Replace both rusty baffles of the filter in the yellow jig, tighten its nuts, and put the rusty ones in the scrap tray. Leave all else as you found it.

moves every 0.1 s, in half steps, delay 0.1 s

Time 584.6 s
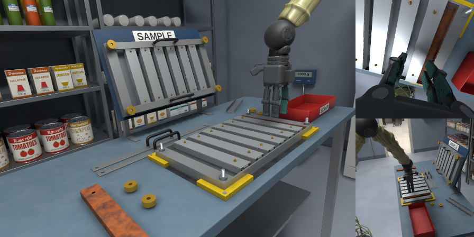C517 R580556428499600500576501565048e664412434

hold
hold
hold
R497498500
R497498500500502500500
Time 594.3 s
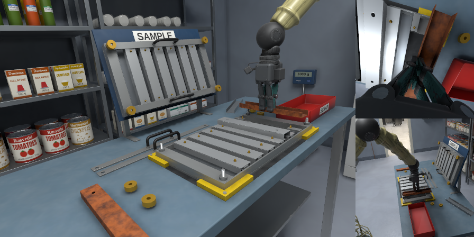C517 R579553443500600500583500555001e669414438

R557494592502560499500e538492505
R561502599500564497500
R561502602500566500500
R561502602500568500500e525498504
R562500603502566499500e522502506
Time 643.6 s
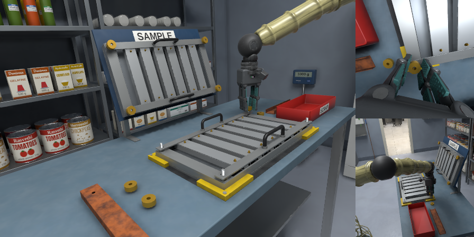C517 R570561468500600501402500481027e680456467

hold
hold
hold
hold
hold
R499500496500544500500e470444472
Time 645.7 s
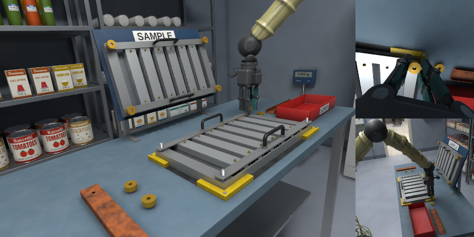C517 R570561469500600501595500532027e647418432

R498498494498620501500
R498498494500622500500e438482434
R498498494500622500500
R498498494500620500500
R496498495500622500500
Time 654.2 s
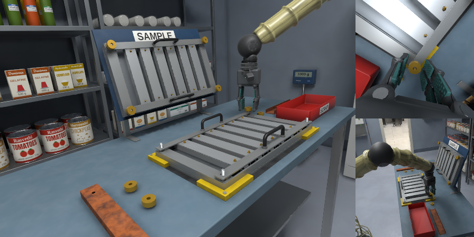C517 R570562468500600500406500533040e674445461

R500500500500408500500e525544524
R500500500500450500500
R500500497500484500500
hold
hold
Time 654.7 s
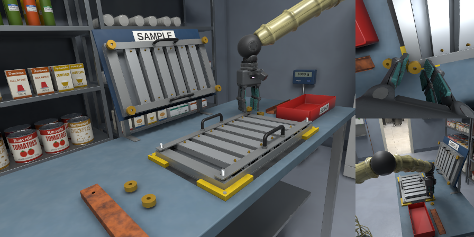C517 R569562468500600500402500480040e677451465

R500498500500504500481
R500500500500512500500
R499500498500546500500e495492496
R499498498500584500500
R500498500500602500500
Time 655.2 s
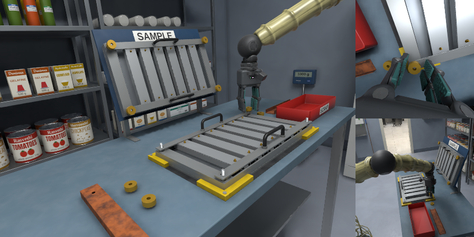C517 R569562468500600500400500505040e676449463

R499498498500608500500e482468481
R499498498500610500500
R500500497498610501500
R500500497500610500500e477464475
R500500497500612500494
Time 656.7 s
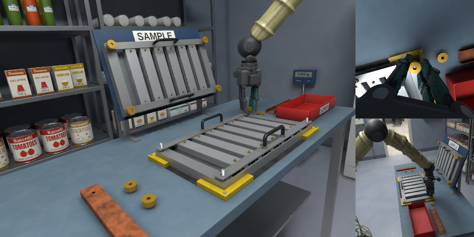C517 R570562468500600500600500490025e646418432

R499498496500622500500e438478434
R499498496500620500500
R499498496500620500500
R499498496500620500500
R499498496500604500500e446498443
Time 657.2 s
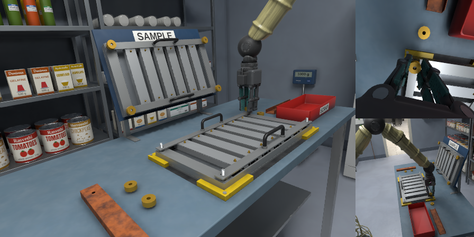C517 R570562468500600500534500406025e629414414

R498498497500558500500
R500498497500502500515
R500498497500442500500
R499498498499400498500e551502554
R500500500499384498500
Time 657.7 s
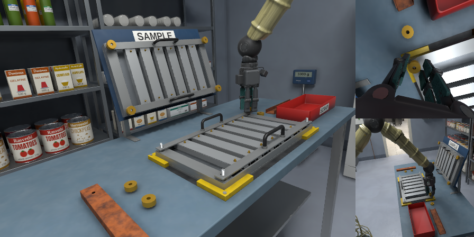C517 R569562468500600500526500403040e631415416

R500502500500380500500e563512568
R499500498500380500500
R500498497500380500500e562520566
R502498499500380500500
R500500500500380500500e561530564
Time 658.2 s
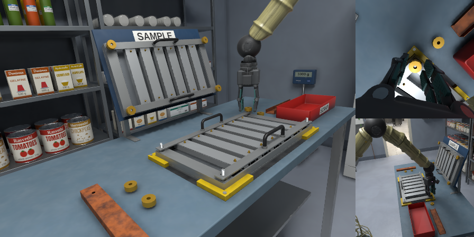C517 R569562468500600500598500481040e647419433

R500502500502380499500
R499500498500380500500e558540560
R500500497500380500500
R502500499500382500500e553546553
R500500500500384500500
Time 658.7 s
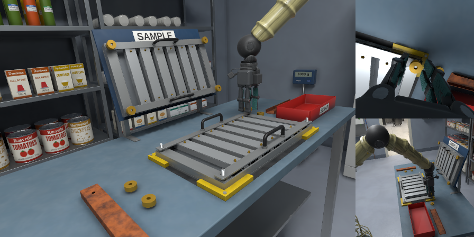C517 R570562468500600500560500580040e662429449

R499500498500384500500e542546544
R499500498500384500500
R502500499500386500500e533542535
R502500499500388500500
R499500498500390500500e527540527
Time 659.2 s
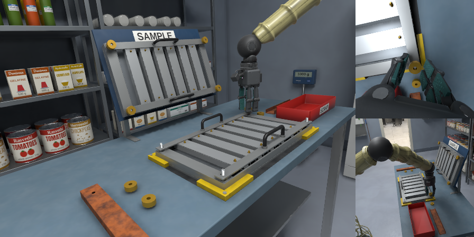C517 R570562468500600500458500591040e671441459

R499500498501390502500
R500500497503390500500e522536521
R500498497502392499500e525542524
R499500498500394500500e523546525
R498500501500412500500
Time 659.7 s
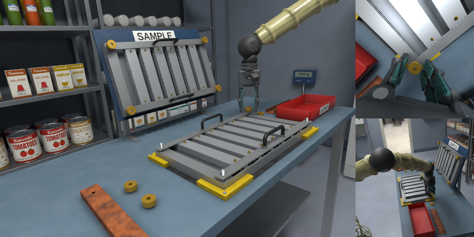C517 R570562468500600500401500512040e678452465

R500500500500452500500
R500498497500484500500
hold
hold
hold
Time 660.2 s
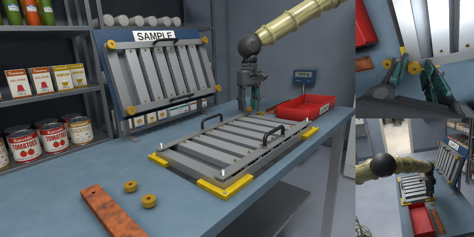C517 R570562468500600500402500480040e679453466

R499498498500504500481
R499498498500512500500
R499498498500546500500e496492495
R499498498500584500500
R499500496500604500500e488474487
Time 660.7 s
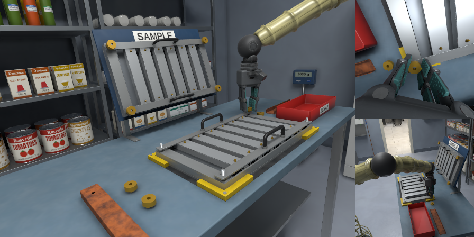C517 R569562468500600500400500504026e677451464

R499498496500610500500
R500498497500610500494e483470483
R500498497500610500500
R500498497500610500500
R499498496500610500500e476466478
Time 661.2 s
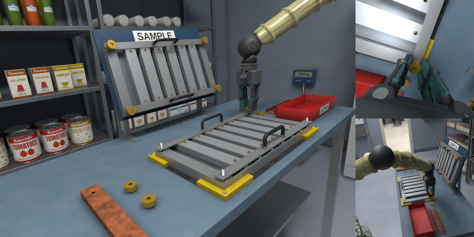C517 R569562468500600500450500587025e672442459

R499498496500610500500
R499498496498612501500
R499498496498614501500e467456465
R499498496500616500500
R499498496500616500500e460458458
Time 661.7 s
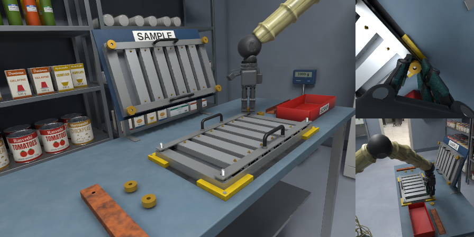C517 R569562468500600500550500587025e664431451

R499498496500618500500
R499498496498620501500
R499498496498620501500e447460444
R499498496500620500500
R499498496500620500500e442468440
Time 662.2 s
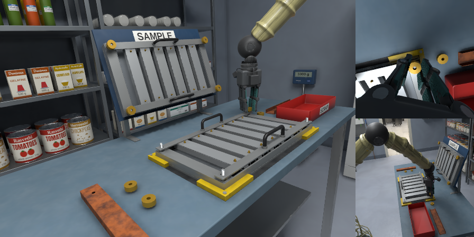C517 R570562468500600500600500495025e650421437

R499498496500620500500
R499498496498622501500
R499498496500622500500e438480434
R499498496500620500500
R499498496500612500500
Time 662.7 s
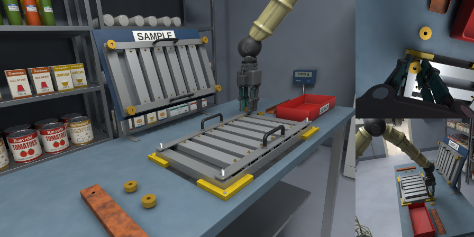C517 R570562468500600500538500408025e635415421

R498498497500570500500
R498498497500514500515
R500498497500454500500e524502527
R502498499502406499500
R500500500502384499500e558512564
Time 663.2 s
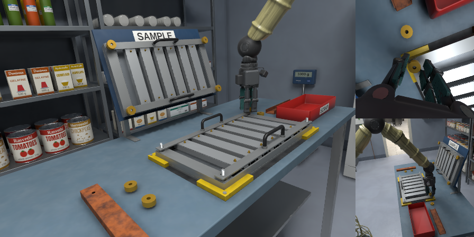C517 R569562468500600500521500402040e635415420

R499500498499380498500
R500500500499380498500e563524568
R502500499500380500500
R500500497500380500500e560532563
R499500498500380500500
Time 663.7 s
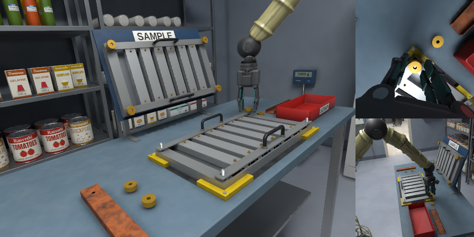C517 R569562468500600500597500477040e651421438

R500500500500380500500e555540559
R500500500500380500500e555544556
R500500500500382500500
R499500498500386500500e544544544
R500500497500386500500
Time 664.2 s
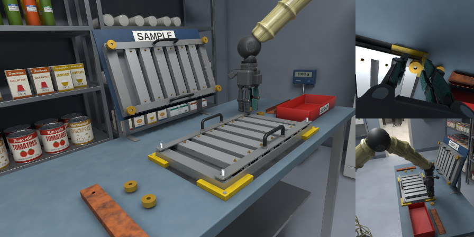C517 R569562468500600500564500577040e665433452

R500500497502386499500e537542538
R499498498503386500500
R499500498500390500500
R499500498500390500500e527540527
R502500499500390500500
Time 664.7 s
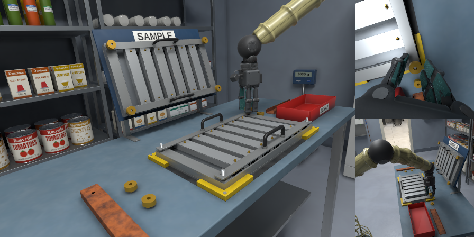C517 R569562468500600500466500594040e673443460

R502500499500392500500e524536522
R499498498500394500500e525544524
R499500498502394499500e522546524
R502500499500394500500
R502500499500398500500
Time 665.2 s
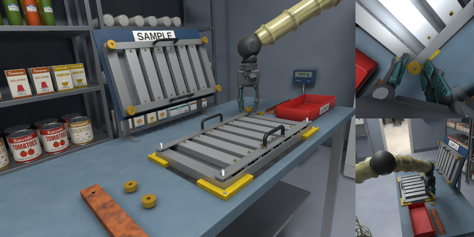C517 R569562468500600500402500521040e679454466

R499498498500430500500e509518509
hold
R499500498
R500500497500500500500
hold
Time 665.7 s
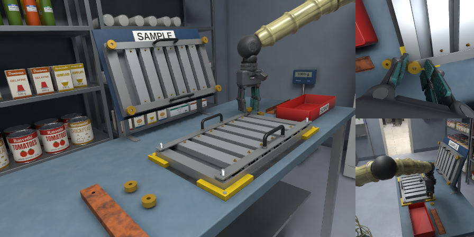C517 R569562468500600500402500481040e679456467

R500498500500500500481
R500498500500502500500
R499500498500506500500
R500500497500538500500
R499500496500578500500e491482491
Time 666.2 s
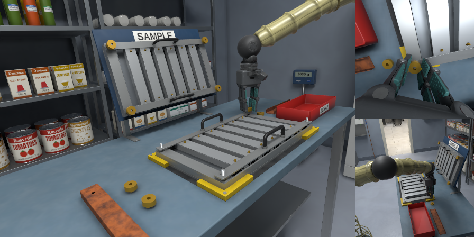C517 R569562468500600500401500486026e679455466

R499500496500602500494e476454478
R499500496500610500500
R499500496500612500500
R499500496500612500500
R500500497500610500500
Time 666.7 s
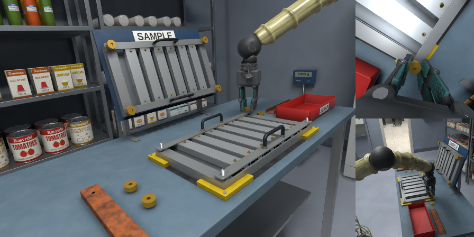C517 R569562468500600500431500572026e673443460

R499500496500610500500e475462471
R499500496500612500500
R499500496498614501500
R499500496498614501500e464458464
R499500496500616500500
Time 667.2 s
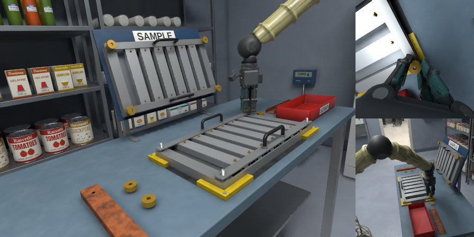C517 R569562468500600500526500597025e665433452

R499500496499620498500e454458454
R499500496500622500500
R499500496500622500500e449460446
R499498496500622500500
R499498496498622501500
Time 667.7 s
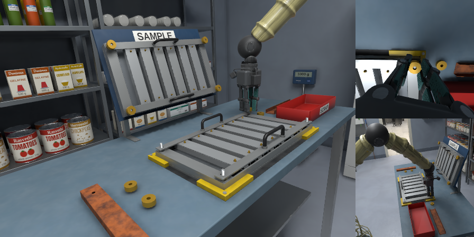C517 R570562468500600500598500520025e652422438

R499498496498622501500e438470438
R499498496500622500500
R499498496500622500500e436480435
R499498496500622500500
R500498497500622500500
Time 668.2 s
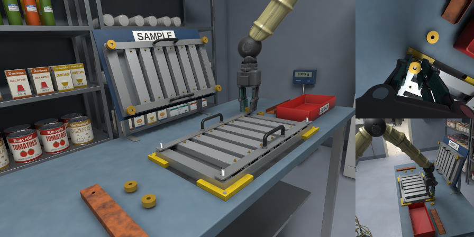C517 R570563468500600500560500420025e636415421

R500498497500616500500e439496436
R498498497499574498500
R499498498499522498515
R500498497500462500500
R500498497500412500500e544502547
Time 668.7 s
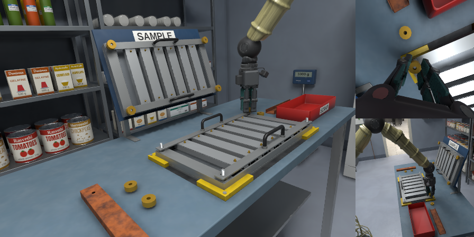C517 R570563468500600500503500400035e629415414

R499500498502386499500e558506564
R500500500502380499500
R500500500499380498500
R499500498499380498500e562524566
R500500500500380500500
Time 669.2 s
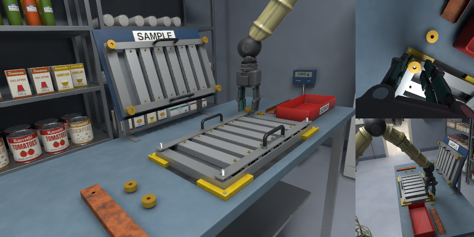C517 R569562468500600500589500454041e645418431

R502500499500380500500e562532562
R500500497500380500500
R500500497500380500500e555540559
R499500498500380500500
R500500500500380500500e549546551
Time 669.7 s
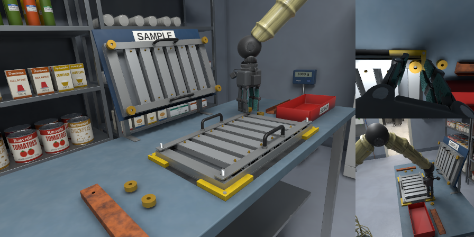C517 R569562468500600500580500560041e660428447

R500500500500382500500
R500500500500386500500e540546542
R499498498502388499500
R500500497502388499500e532542534
R500500497500390500500
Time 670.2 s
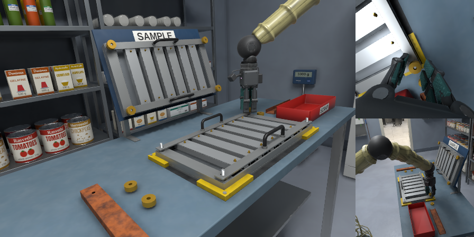C517 R569562468500600500485500599041e670439457

R500500500500390500500
R499500498500390500500e524536522
R499500496500392500500
R500500497500392500500e527548527
R500498500500392500500
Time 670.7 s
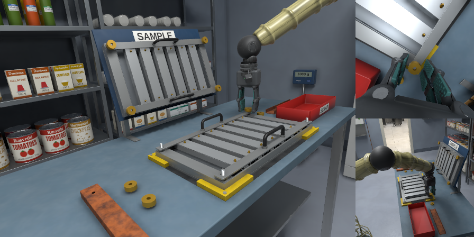C517 R569562468500600500408500539041e676450464

R501500502500400500500e517534517
R499500498500434500500
hold
hold
hold
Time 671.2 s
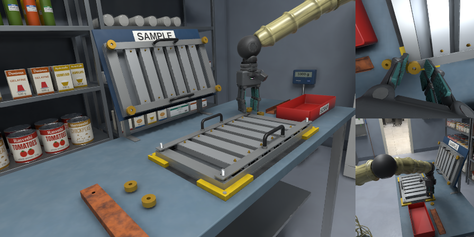C517 R569563468500600500402500481041e679455466

R500498500500502500478
R500498500500510500500
R500498497500540500500
R500500497500572500500e493484493
R500500497500588500500
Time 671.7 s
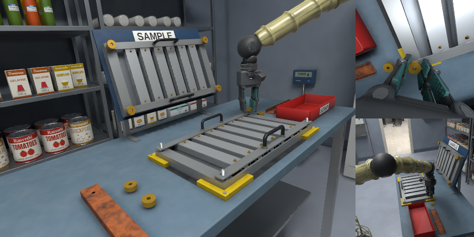C517 R569562468500600500400500509027e678452465

R500500497500592500500e489478488
R500500497500594500500
R500500497500592500500e488476487
R500500497500584500500
R500500497500576500500
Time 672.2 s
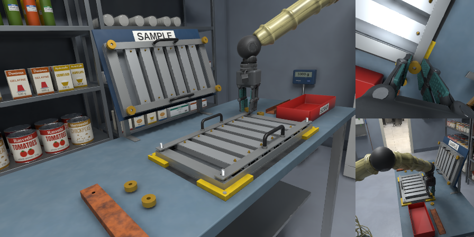C517 R569563468500600500439500580027e674446462

R502500496500572500500e488478487
R502500496500572500500
R502500496500570500500
R501500494500570500500e483476483
R499500496500570500500
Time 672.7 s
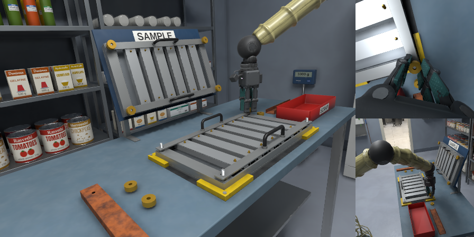C517 R570563468500600500501500600026e670440458

R499498496500570500490
R499498496500572500500e480476480
R499498496500572500500
R499498496498572501500
R499498496498570501500
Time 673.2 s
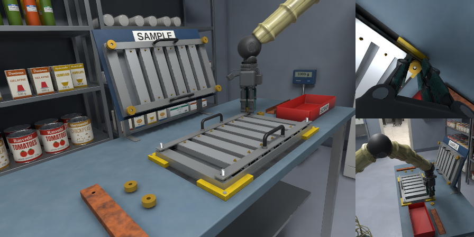C517 R570563468500600500560500580026e665433452

R499498496500554500500e482480481
R499498498500482500500
R499498498500464500500
hold
hold
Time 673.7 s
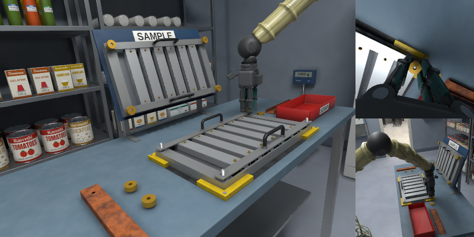C517 R570563468500600500563500578025e665433452

hold
R499498498500498500515
hold
hold
hold
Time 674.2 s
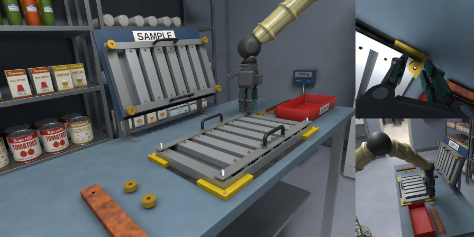C517 R569563468500600500562500578040e665433452

R502498499
R502490499
R502480499
R506470501
R517466510
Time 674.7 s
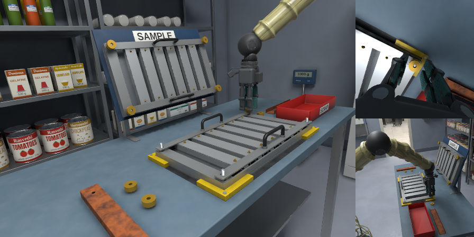C517 R570559468500600500562500578040e667431451

R534470523
R551482533500502500506e555498512
R560496538e559506517
R557508535e552508517
R541510527e534508513
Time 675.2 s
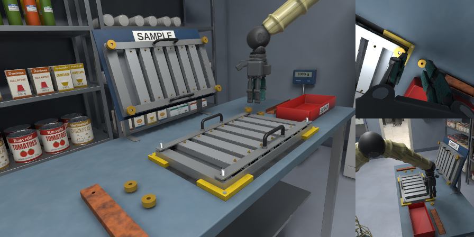C517 R583556477499600500563501578046e680430454

R523508515
hold
R502500499
hold
hold
R499504498
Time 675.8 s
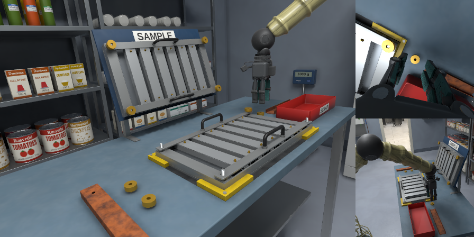C517 R586557479500600500563500578046e683431455

R500512500
R500524500
R500534500
R500542500
R500542500e484522509
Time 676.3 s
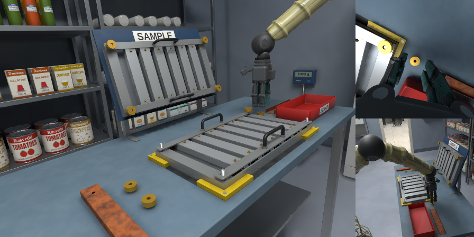C517 R586563479500600500563500578046e679434456

R502538499e487520509
R502530499e490516507
R499518498
R500510497
R499502498
